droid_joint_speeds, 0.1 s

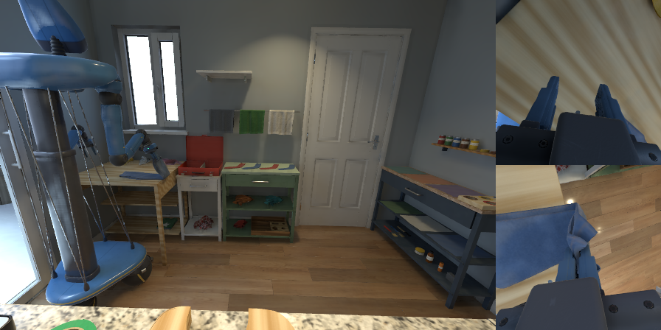R joints -1 -8 127 -23 -107 -9, 403 -294 918, 18 -37 -91, -2 -93 38, 8. L joints 12 -6 129 4 -104 30, 435 277 934, 34 0 -94, 61 -76 22, 50. Torso joints 701. Base. Camera -1150 -1087 1319, 96 4 -26, 5 -100 2

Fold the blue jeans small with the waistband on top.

[-0.63, 0.07, -0.50, -0.41, -0.04, 0.56, 0.95, 0.00, 0.00, 0.01, 0.00, 0.00, 0.00, 0.47, 0.000, 0.000, 0.000, 0.00]
